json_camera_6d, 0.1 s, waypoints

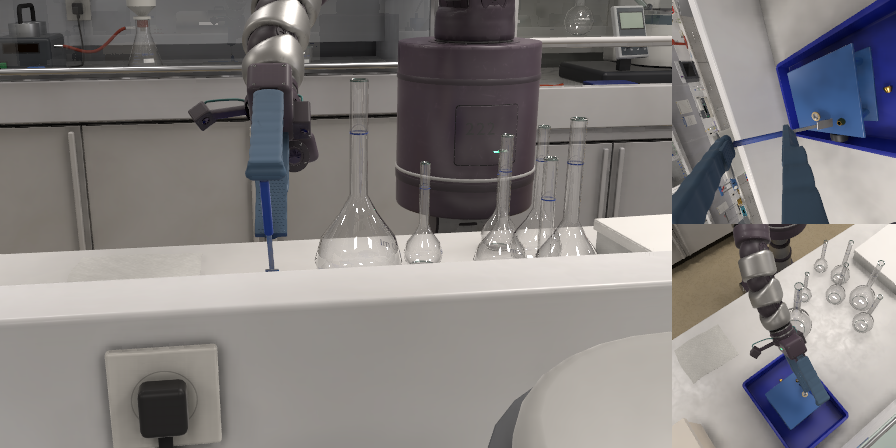R -73 0 895, 3 83 -55, -1 55 83, 82. Camera 439, 0 -96 -29
{"arm": {"position": [-0.073, 0.000, 0.895], "rotation": [-0.999, 0.021, -0.027, -0.011, 0.552, 0.833], "gripper": 0.082}}

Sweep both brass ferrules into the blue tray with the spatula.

{"arm": {"position": [-0.074, -0.009, 0.929], "rotation": [-1.000, 0.023, -0.009, 0.005, 0.544, 0.839], "gripper": 0.072}}
